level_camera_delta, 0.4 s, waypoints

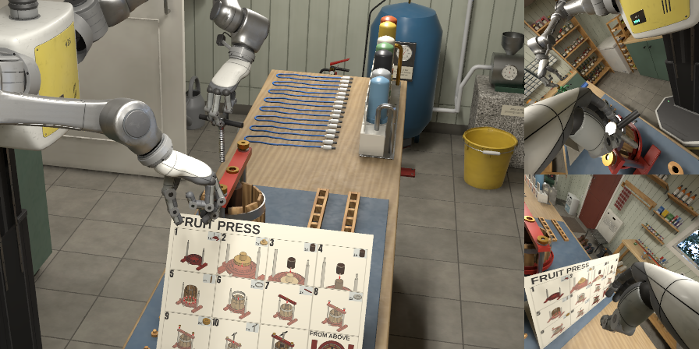R -112 741 1303, 0 100 0, 97 0 25, 33, tips 14 26 135, 26 75 135, 7 75 135, -11 44 71. L -80 767 1836, 1 100 0, 51 -1 86, 17, tips 16 -36 133, 26 -69 135, 6 -68 135, -11 -46 60. Base. Camera 1110, 1 45 89, 100 -2 0

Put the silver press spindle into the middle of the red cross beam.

R500501499500500500501t500500500i500501500m500500500r500500499 L516430414500555501485t501473489i497516494m500514493r500501500
